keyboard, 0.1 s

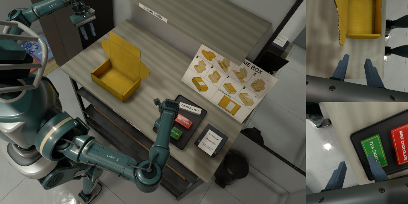R 145 1001 458, 0 100 0, 69 0 72, 50. L -254 883 927, 26 93 -28, -74 0 -67, 36. Base. Camera 1095, 8 85 51, 100 -9 0

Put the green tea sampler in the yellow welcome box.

B -1 -5 0.6
